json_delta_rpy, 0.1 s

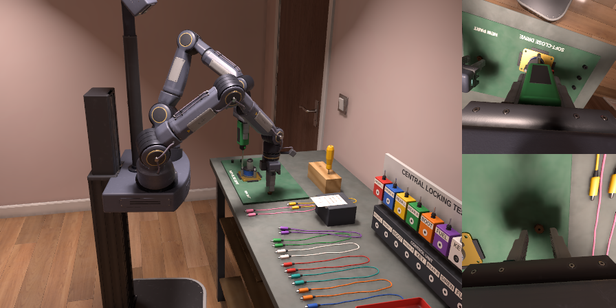R 510 -48 47, 0 0 -100, 17 -99 0, 36. L 406 129 209, 0 0 -100, -37 93 0, 42. Base. Camera 271 -1690 830, 4 93 -36, 100 -4 1

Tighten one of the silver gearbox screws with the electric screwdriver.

{"left": {"position": {"x": -0.1, "y": -0.2, "z": -1.7}, "grip": 0.29}}
